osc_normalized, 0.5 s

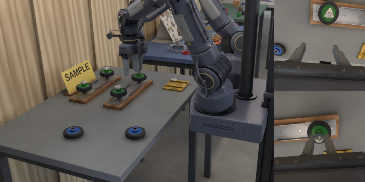R 503 -88 103, 0 0 -100, 0 -100 0, 26. L 420 148 177, 1 0 -100, 1 -100 0, 70. Base. Camera -241 1398 657, 42 -82 -38, -90 -44 -4

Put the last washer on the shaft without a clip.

[0.001, -0.001, -0.044, 0.002, 0.016, 0.000, 1.00, 0.000, 0.000, 0.000, 0.000, 0.000, 0.000, -0.26, 0.000, 0.000, 0.000]
